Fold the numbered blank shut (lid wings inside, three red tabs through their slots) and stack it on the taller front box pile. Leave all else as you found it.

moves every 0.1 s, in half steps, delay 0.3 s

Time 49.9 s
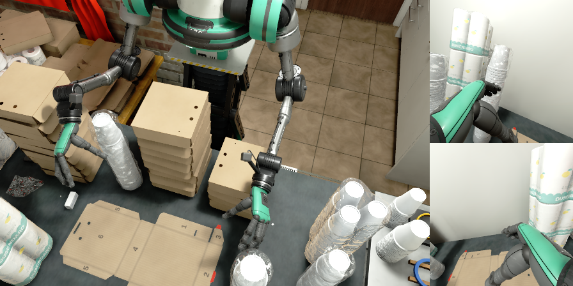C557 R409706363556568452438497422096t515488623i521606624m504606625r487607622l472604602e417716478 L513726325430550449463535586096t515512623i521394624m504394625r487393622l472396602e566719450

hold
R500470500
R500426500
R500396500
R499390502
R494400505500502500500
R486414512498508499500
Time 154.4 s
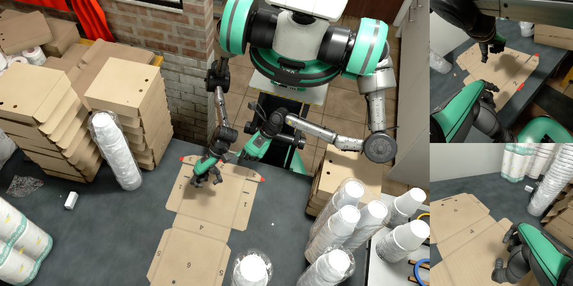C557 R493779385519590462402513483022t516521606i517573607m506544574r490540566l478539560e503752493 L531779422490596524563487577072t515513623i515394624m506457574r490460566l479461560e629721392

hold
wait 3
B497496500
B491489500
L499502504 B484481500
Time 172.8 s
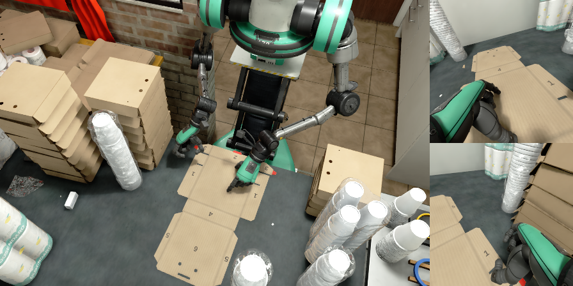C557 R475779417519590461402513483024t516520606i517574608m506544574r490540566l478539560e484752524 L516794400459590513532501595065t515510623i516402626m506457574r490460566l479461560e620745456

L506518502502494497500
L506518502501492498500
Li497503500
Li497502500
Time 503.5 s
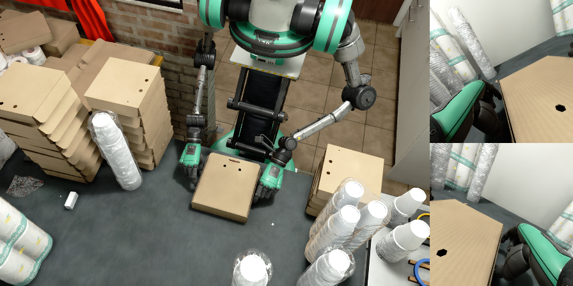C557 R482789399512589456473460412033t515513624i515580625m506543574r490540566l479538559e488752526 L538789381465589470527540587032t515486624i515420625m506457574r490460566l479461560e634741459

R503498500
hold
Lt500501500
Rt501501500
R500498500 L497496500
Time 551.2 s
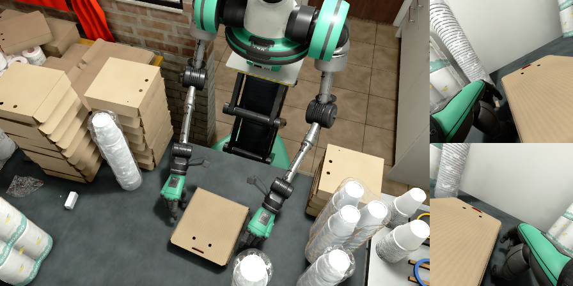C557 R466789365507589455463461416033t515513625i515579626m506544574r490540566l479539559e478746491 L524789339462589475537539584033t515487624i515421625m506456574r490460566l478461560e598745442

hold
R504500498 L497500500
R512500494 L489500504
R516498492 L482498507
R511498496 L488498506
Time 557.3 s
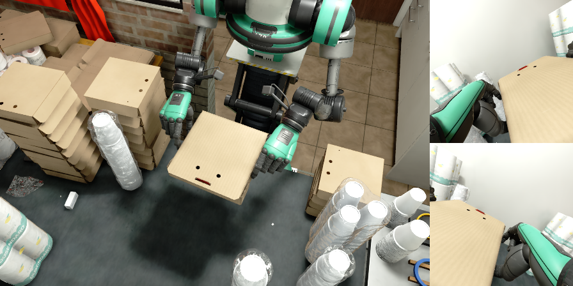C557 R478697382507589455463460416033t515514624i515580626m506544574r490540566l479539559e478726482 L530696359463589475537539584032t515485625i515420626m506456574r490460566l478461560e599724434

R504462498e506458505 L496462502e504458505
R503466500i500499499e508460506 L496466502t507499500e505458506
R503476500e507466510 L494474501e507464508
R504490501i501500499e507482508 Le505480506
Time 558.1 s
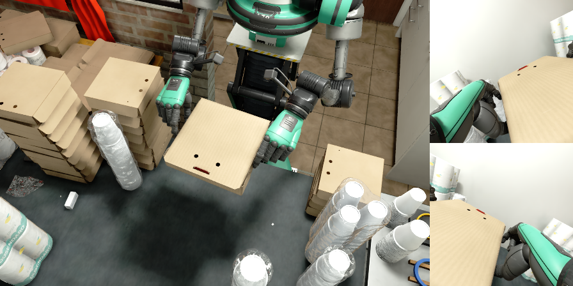C557 R478685382507589455463460416033t515514624i515580625m506544574r490540566l479539559e479712484 L530685359463589475537539584033t515486624i515420626m506456574r490460566l478461560e601710435

hold
Rt505500500i501500501
B500500499
B499499496
B498499493
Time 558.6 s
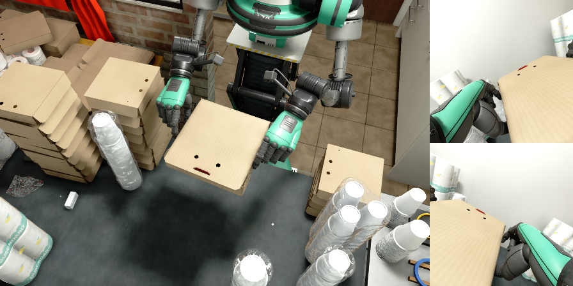C557 R478685382507589455463460416033t515514624i515580625m506544574r490540566l479539559e479712484 L530685359463589475537539584033t515487625i515420626m506456574r490460566l478461560e601710435

B497499491
Ri500499500 Lt507498500 B497498489
B496498487
Li500500499 B496498485
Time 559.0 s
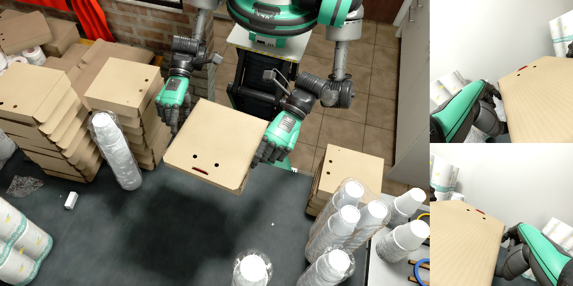C557 R476685383506589455462460416033t515514624i515580626m506544574r490540566l479539559e479712486 L528685360462589476539539584033t515487625i515420626m506456574r490460566l478461560e600710435

B496498484
B496497483
Ri501499499 Lt507498499 B495497483
B495497483
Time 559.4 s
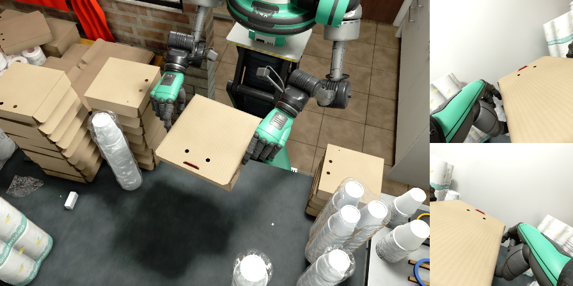C557 R471685388504589455459460418033t515514624i515580626m506544574r490540566l479539559e478712491 L522685363461589477542539582033t515486625i515420625m506456574r490460566l478461560e596710435

Li500500501 B496498484
B496498485
B496498487
B497498489
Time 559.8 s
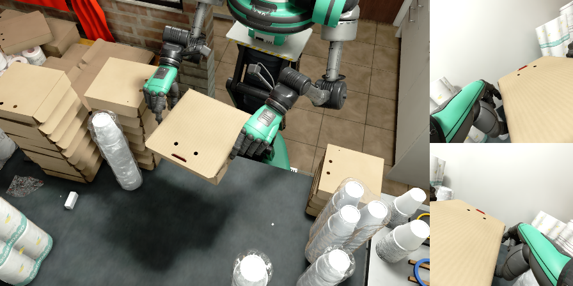C557 R465685395502589455455460420033t515514624i515580625m506544574r490540566l479539559e477712496 L514685367460589479546539580033t515486624i515420625m506456574r490460566l478461560e593710435

Ri500499501 B498499492
Lt507498501 B499499494
hold
B500499498
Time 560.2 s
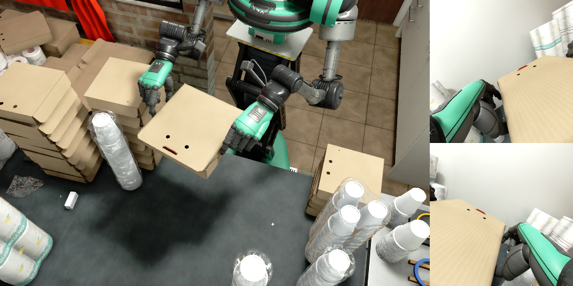C557 R461685399500589455452460422033t515514624i515580625m506544574r490540566l479539559e477712500 L509685369460589480549539578033t515486624i515420626m506456574r490460566l478461560e590710435

Ri501500500 B499500497
B498499494
B497499492
L498496506t507499500 B497498490
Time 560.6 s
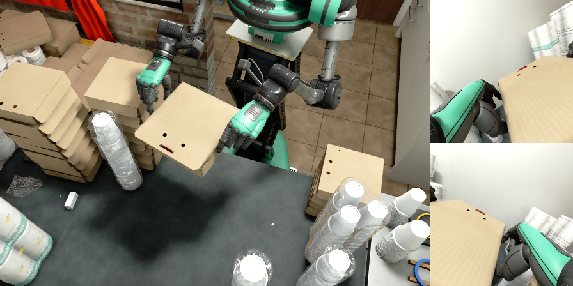C557 R460685401500589455451460422033t515514624i515579626m506544574r490540566l479539559e477712501 L508685370459589481550539577033t515486625i515420626m506456574r490460566l478461560e590710435

B497498487
B496498485
B495498484
R504498498 B495497483
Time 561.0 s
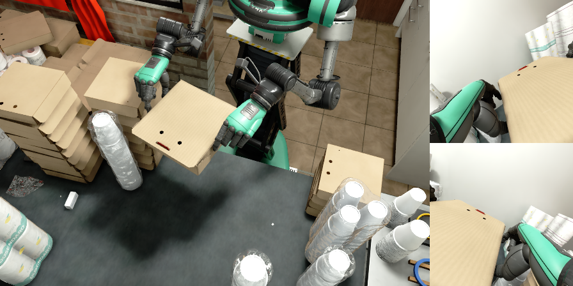C557 R458685404499589455449460424033t515514624i515580626m506544574r490540566l479539559e477712505 L505685373459589482552539576033t515486625i515420626m506456574r490460566l478461560e587710435

B496497483
B496497483
B496498484
Rt506499500i501499499 B496498485
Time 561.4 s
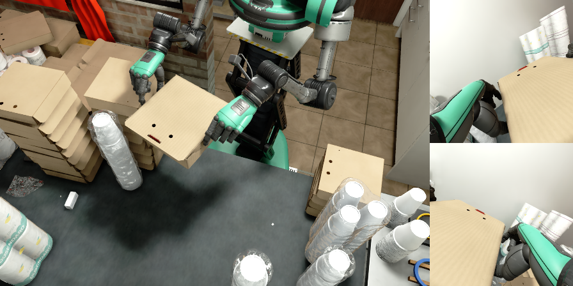C557 R453684411496589455446460426033t515514624i515580626m506544574r490540566l479539559e477712510 L498685377458589484555539574033t515486625i515420626m506456574r490460566l478461560e584710435

B496498487
B497498488
B497499491
Rt505500501 Lt507498499 B498499493
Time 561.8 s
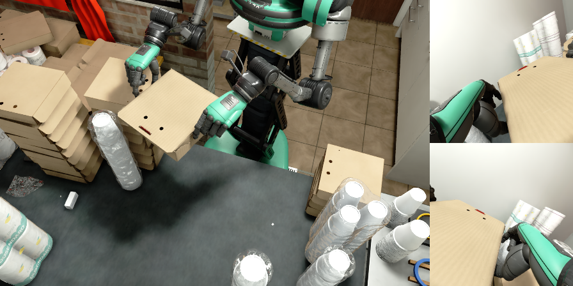C557 R448685417495589455442460429033t515513624i515579625m506544574r490540566l479539559e477712515 L492685381457589486559539571033t515486625i515420626m506456574r490460566l478461560e581710436

Ri500500501
B500499498
Ri500500501 B499500498
Rt505500500 B499499495
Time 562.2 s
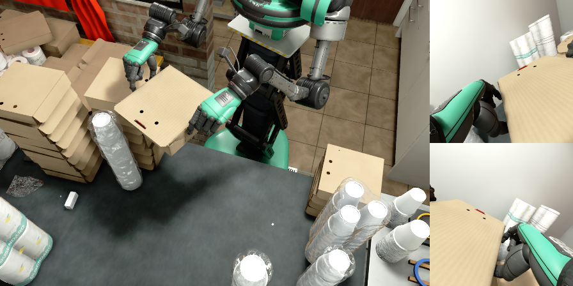C557 R446684421493589455440460430033t515513625i515579625m506544574r490540566l479539559e477712518 L489685384457589487560539569033t515486624i515420626m506456574r490460566l478461560e579710436

B498499493
Lt507499501 B497498490
Rt505500500 B496498488
B496498486
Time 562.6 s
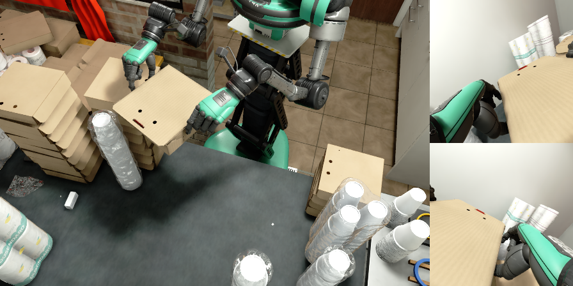C557 R445685422493589455440460431033t515514625i515580626m506544574r490540566l479539559e477712519 L488685385457589487561539569033t515486624i515420626m506456574r490460566l478461560e578710436

Rt505501500 B496498485
B496498484
B496497483
Ri500500499 B495497482
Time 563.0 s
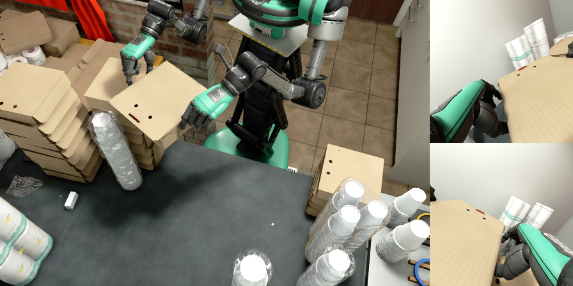C557 R442684428491589456437460433033t515514625i515580626m506544574r490540566l479539559e478712524 L483685389456589489563539567033t515486624i515420626m506456574r490460566l478461560e575710437

Rt505500499 B495497483
Ri501500499 B496498484
B496498485
Ri501500500 B496498486
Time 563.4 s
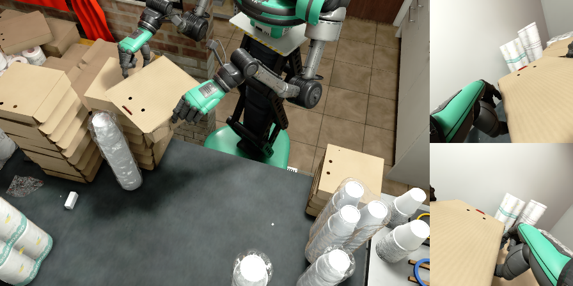C557 R438685436489589456434460436033t515514625i515580625m506544574r490540566l479539559e479712530 L477685395456589491567539563033t515486625i515420626m506456574r490460566l478461560e572710438

B497498489
Rt505500501i500500501 B498499491
B498499493
hold
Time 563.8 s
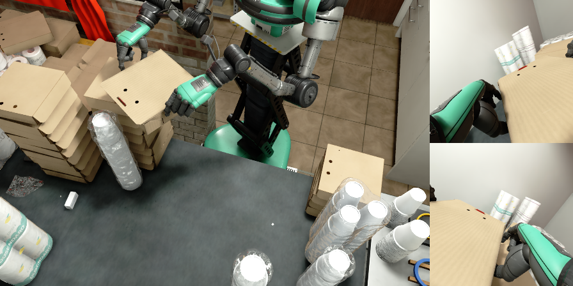C557 R435684442487589457431460439033t515514624i515580625m506544574r490540566l479539559e480712534 L473685400456589493569539560033t515486625i515420626m506456574r490460566l478461560e569710439

B500499498
B499500497
B498499493
Rt506500500 B497498490
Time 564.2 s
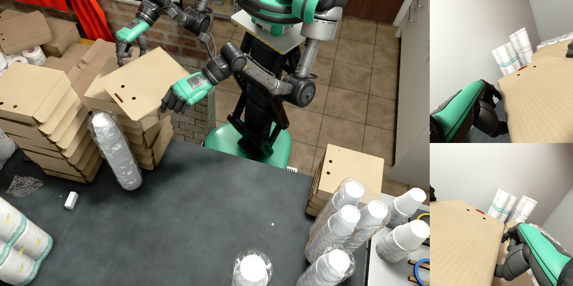C557 R434684445486589457430460440033t515514624i515580626m506544574r490540566l479539559e480712536 L471685402455589494570539559033t515486625i515420626m506456574r490460566l478461560e568710439

B497498487
B496498485
B496498484
B496497486
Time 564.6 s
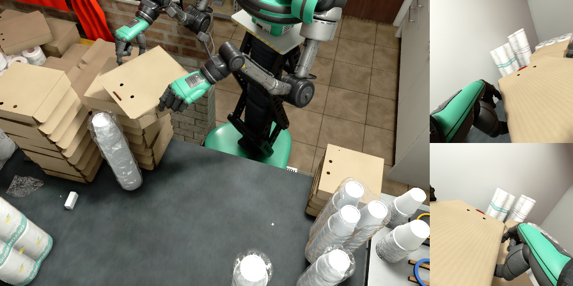C557 R433685448485589457429460442033t515514624i515580626m506544574r490540566l479539559e481712539 L469685404455589495572539558033t515486625i515420626m506456574r490460566l478461560e566710440

Ri501499500 Lt506498500 B497498488
B497499491
Lt506498499 B498500495
hold
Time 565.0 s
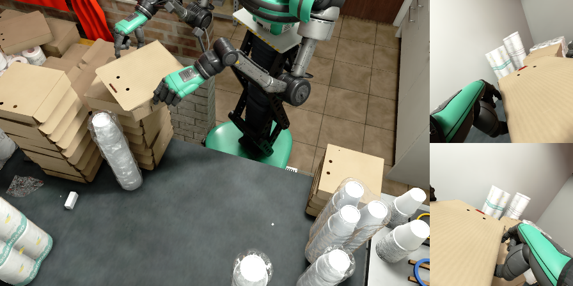C557 R430684456484589458427460445033t515514624i515580626m506544574r490540566l479539559e482712544 L464685410455589497574539554033t515486625i515420626m506456574r490460566l478461560e563710441

hold
Li500500499
hold
hold
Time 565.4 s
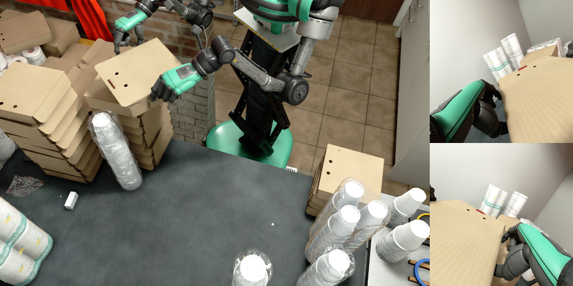C557 R430684458483589458426460446033t515514624i515580626m506544574r490540566l479539559e483712544 L463684412455589497575539554033t515486624i515420626m506456574r490460566l478461560e563710441

Lt506499501
Rt505499501i500499500 Li500500501
hold
hold
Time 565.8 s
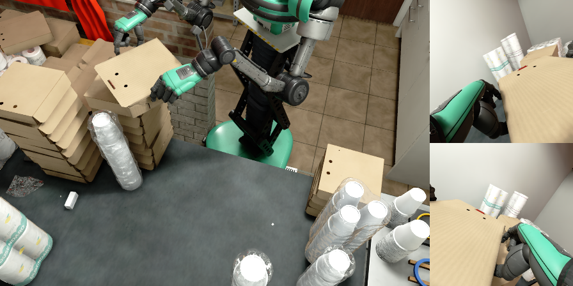C557 R430685458483589458426460446033t515514624i515580625m506544574r490540566l479539559e483712544 L463685412455589497575539554033t515486624i515420625m506456574r490460566l478461560e563710441

Rt505500500
hold
Ri500501500 B501500498
Rt505501500 B501501495
B502501492
B503501490
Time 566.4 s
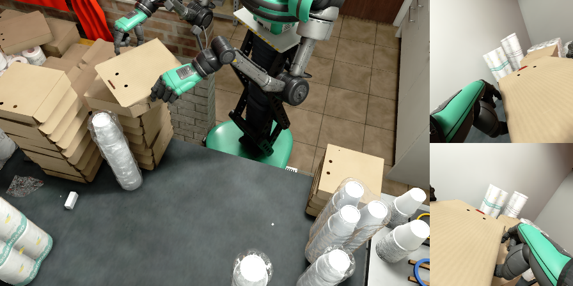C557 R430684458483589458426460446033t515513625i515579625m506544574r490540566l479539559e483712544 L463685412455589497575539553033t515486624i515420626m506456574r490460566l478461560e563710441

B505501487
B505502485
B505502484
B505502483
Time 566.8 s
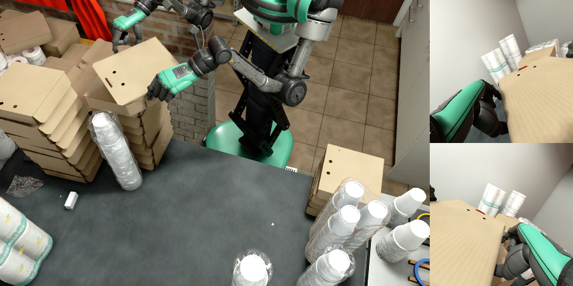C557 R427684460482589459424460448033t515514625i515580625m506544574r490540566l479539559e482712545 L459684413455589499576539551033t515486624i515420626m506456574r490460566l478461560e559710440

B505502483
B505502485
Rt505500499 Li500500499 B504501487
Ri501500499 B504501488
